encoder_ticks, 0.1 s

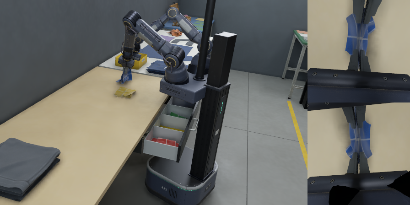R joints -20 61 1 79 -11 35 -84, 553 53 906, 12 29 -95, 91 35 22, 4. L joints 12 48 19 103 -63 24 -18, 530 129 890, 29 -20 -93, -92 -34 -22, 4. Torso joints 580. Base. Camera -880 1709 1633, 52 -74 -42, -79 -61 8
1821,2743,2061,2948,1920,2445,1092,4,2184,2599,2263,3224,1330,2320,1840,4,580,0,0,2048

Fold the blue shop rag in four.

1822,2717,2057,3017,1916,2387,1095,0,2126,2582,2197,3270,1273,2267,1930,0,580,0,0,2048
